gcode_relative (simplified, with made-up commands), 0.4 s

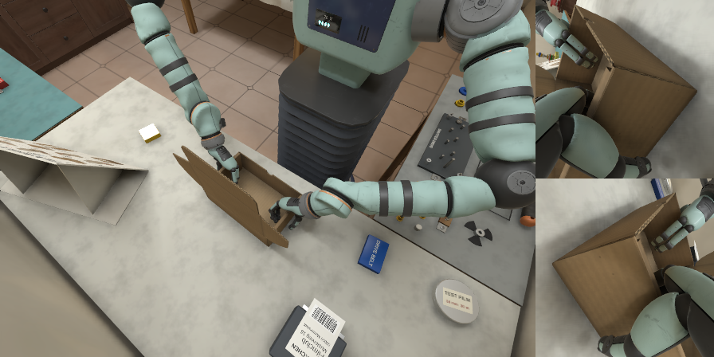R 443 -117 28, 36 -4 -93, 5 100 -2, 31, tips 13 18 105, 17 61 105, 3 61 105. L 450 104 27, 36 4 -93, -4 100 3, 30, tips 13 -18 105, 18 -61 105, 4 -61 105. Base. Camera 660 216 684, -39 -31 -87, -59 80 -2

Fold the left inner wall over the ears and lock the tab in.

T1 G91 G1 X-2.7 Y-4.5 Z37.6 A1.5 B15.5 C-1.2 S32.4
T2 G91 G1 X-1.5 Y1.2 Z37.4 A-1.5 B15.6 C-1.3 S32.4
